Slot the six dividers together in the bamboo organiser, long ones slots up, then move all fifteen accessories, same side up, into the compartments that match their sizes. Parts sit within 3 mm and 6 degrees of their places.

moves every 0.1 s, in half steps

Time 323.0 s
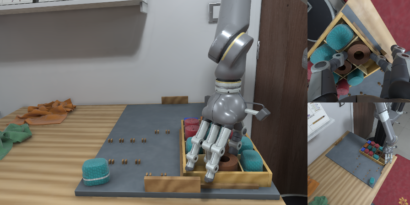C519 R542587386498600498423497437066t500455676i530599675m500544678r470599675e578452453

Rt500498500m500502500
Rt500496500m500503500
Rt500495500
hold
Rt500495501
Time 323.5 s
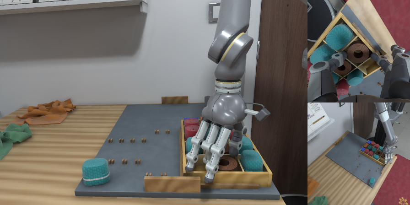C519 R542587385498600498423497437072t500453675i530599675m500547678r470599675e578452452

Rm500501500
Rt500495501
hold
hold
R501488504499502503500t500495500
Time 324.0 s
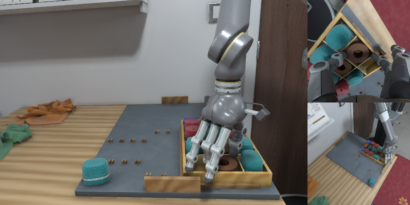C519 R542586386498600498422497437074t500450676i530599675m500548678r470599675e578452452

R493468505499504503500t500502500i500526482m500496500r500525482
R474448501498512501500m500495500e511482516
R450440501497526502500m500495500e510484515
R425452503496544505500t500505500m500496500e504492502
R409466502495558506500t500502500e496506491
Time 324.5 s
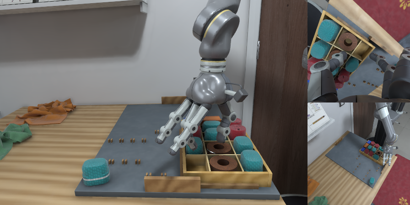C519 R528573386493600496409492460066t500453676i530623659m500542678r470624657e581448455

R405482500492566506500t500507499i500499500m500490498r500497503e490516485
R408494500490568507500t500502500i500501499m500497500r500501500e486520483
R410500504488570508500t500502500i500503497m500501500e486522483
R412500503487572509500i500505496e488522482
R416500502486572507500i500505496r500501499e486524480
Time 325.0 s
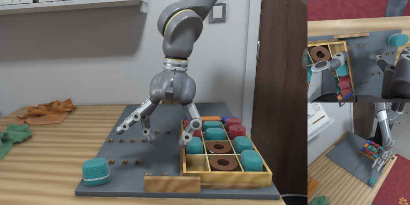C519 R505572387485599494403487521060t500456676i530622659m500540678r470623658e577454450

R416500502484572509500i500503497e486526480
R415502503484570509500
R413500501481570508500
R411500501478570508500i500503497
R409502502477568506500
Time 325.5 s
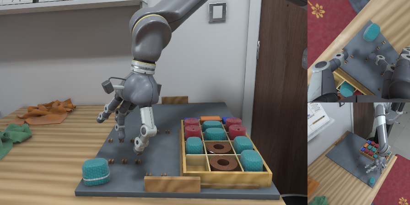C519 R478572388474596491446493584061t500457676i530622659m500541678r470623658e572464443

R405506503479564505500
R403512501480558506500
R420528500485546506500
R440540500488530504500
R464538501493516505500
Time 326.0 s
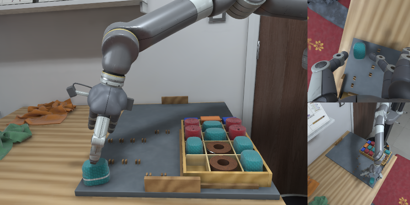C519 R456578388468594490487507599061t500457676i530622659m500541678r470623658e567486434

R484530501498506504500
R497514499
hold
R500500500
hold
R500502500
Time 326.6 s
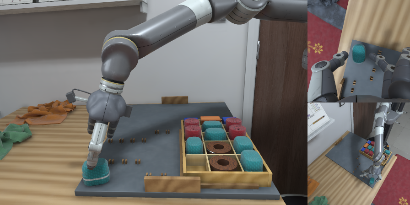C519 R456581388466594490488507599061t500457676i530622659m500541678r470623658e566490433

R500506500500494500500
R500514500500488500500
R499524503499490498500
R499528503499494498500
R498522501
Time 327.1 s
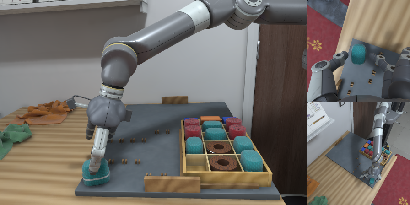C519 R455586388468594487482507598061t500457676i530622659m500541678r470623658e565494434

R500514500t500504500i500502498m500496500
R500506500t500512500m500488500
Rt500512500
R500500500t500502500m500497500r500501499
Rt500505499i500501499m500492498r500499501
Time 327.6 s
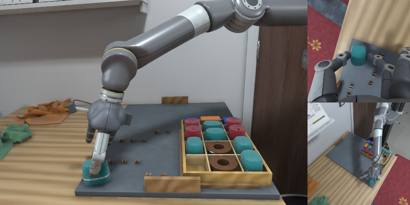C519 R455588388468594487481507598047t500464676i530621660m500534678r470623658e565496433

Rt500510497i500497502m500483495r500495504
Rt500513496i500493505m500480494r500492507
Ri500492506r500491507
Rt500515496i500495503m500480494r500492506
Rt500514497i500499501r500492506
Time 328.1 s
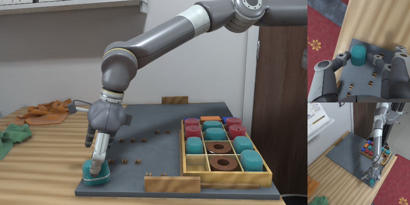C519 R455588388468594487481507598044t500465675i530608670m500532677r470613666e565496433

Ri500501500r500493505
R500496500
R500484500i500501499r500499501
R501464502i500498501
R508440502500496500500i500496502e503450522
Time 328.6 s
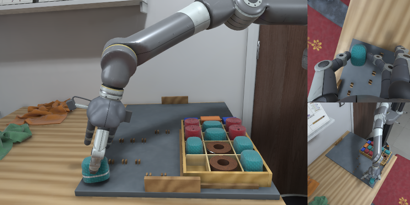C519 R455584388468594487481507598044t500465676i530608670m500532677r470608671e566493434

R518422502500492500500
R538430503500484500500i500495502
R562448501500474500500i500495502r500501499
R579464502499462498500i500495503
R594478503499448498500i500494503
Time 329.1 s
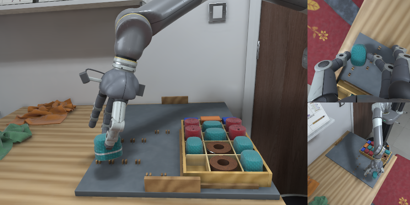C519 R468568388470594481461507592044t500465676i530600674m500532677r470605672e570469447

R602492503501438497500e521454580
R602498503501436497500e516476579
R599502502499434496500
R599504502499434496500
R600504501499436498500
